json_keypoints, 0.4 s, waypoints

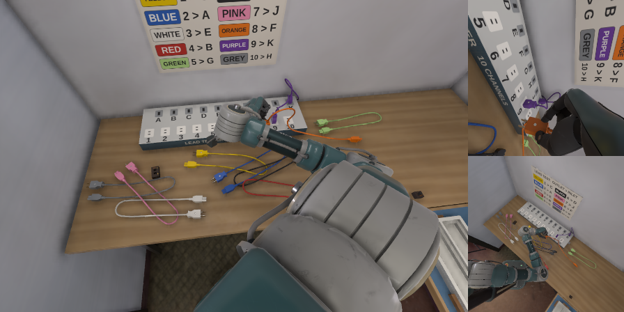R 361 -456 156, -40 -59 -71, 81 -58 2, 4, tips 16 32 124, 17 59 125, 7 45 62, -10 43 56, -22 42 51. Base. Head -45 57. Camera 101 -54 692, 38 -38 -84, -71 -71 0
{"arm": {"points": [409.0, -385.4, 241.0, 351.4, -448.7, 156.0, 371.1, -462.8, 156.6], "thumb": [16.4, 32.4, 123.9], "index": [16.9, 58.5, 125.4], "middle": [6.9, 44.8, 62.3], "ring": [-10.1, 42.7, 55.9], "little": [-21.7, 41.6, 50.9]}, "base": [0.0, 0.0, 0.000], "head": [-0.783, 1.001]}

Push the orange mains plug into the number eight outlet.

{"arm": {"points": [470.8, -428.5, 212.7, 411.7, -492.9, 129.9, 427.6, -505.0, 130.3], "thumb": [19.4, 58.4, 112.9], "index": [20.9, 32.5, 112.4], "middle": [6.9, 44.8, 63.2], "ring": [-10.2, 42.9, 55.5], "little": [-21.2, 41.0, 51.0]}, "base": [0.1, -0.1, 0.000]}
